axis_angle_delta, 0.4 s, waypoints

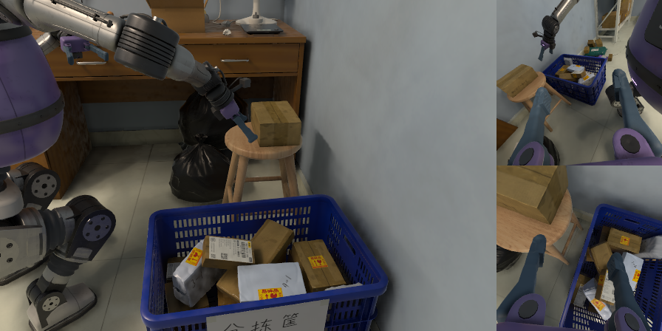R 507 -499 574, 55 -25 -79, -57 -81 -14, 100. L 335 35 736, -14 -95 -29, -99 13 4, 100. Camera -276 -1123 998, 69 54 -49, 62 -78 1

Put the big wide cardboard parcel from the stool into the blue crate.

right position: 13.8 4.0 4.7; rotation: -0.58 -0.12 0.80 10.6
